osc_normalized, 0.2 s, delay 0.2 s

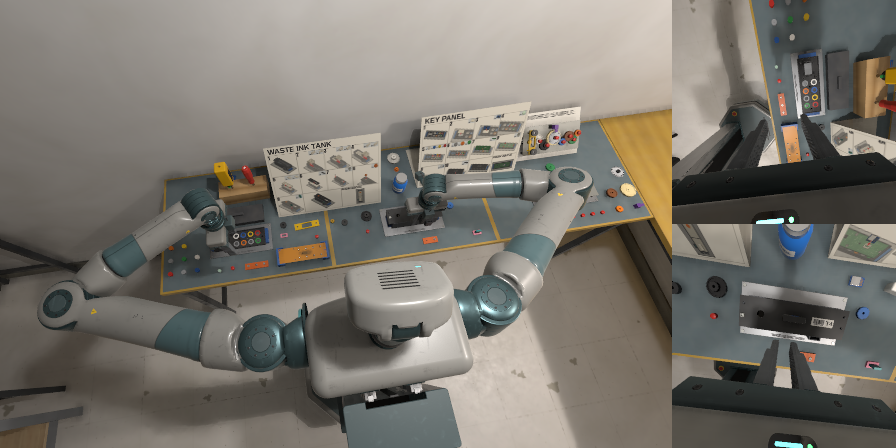R 450 -267 101, 0 0 -100, 0 -100 0, 20. L 414 370 262, 0 0 -100, 100 0 0, 60. Base. Camera 12 99 1265, 38 -5 -92, -16 -99 -1

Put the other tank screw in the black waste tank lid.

[-0.057, -0.100, -0.013, 0.000, 0.000, 0.000, 0.69, -0.002, -0.004, 0.002, 0.000, 0.000, 0.000, 0.06, 0.000, 0.000, 0.000]
